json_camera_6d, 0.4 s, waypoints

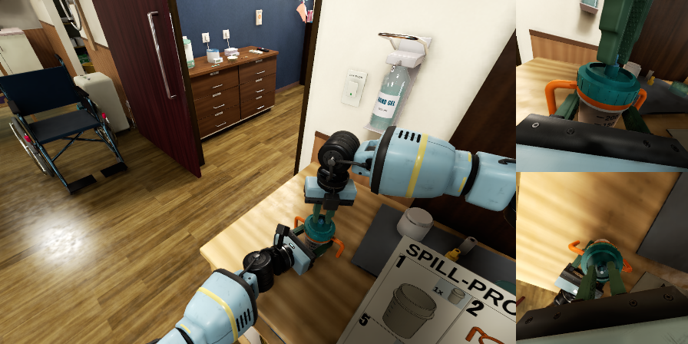R 168 120 621, 0 78 63, 100 6 -6, 21. L 171 178 668, 81 -28 51, 58 51 -64, 65. Base. Camera 621, 0 -78 -63
{"right": {"position": [0.168, 0.120, 0.621], "rotation": [0.085, -0.623, 0.778, 0.996, 0.056, -0.064], "gripper": 0.021}, "left": {"position": [0.171, 0.178, 0.668], "rotation": [0.081, -0.815, -0.573, 0.578, 0.507, -0.639], "gripper": 0.065}, "base": [0.000, 0.000, 0.000]}

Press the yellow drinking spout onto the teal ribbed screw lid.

{"right": {"position": [0.191, 0.097, 0.598], "rotation": [0.107, -0.622, 0.776, 0.994, 0.070, -0.081], "gripper": 0.021}, "left": {"position": [0.171, 0.177, 0.668], "rotation": [0.081, -0.816, -0.573, 0.578, 0.507, -0.639], "gripper": 0.055}, "base": [0.000, 0.000, 0.000]}
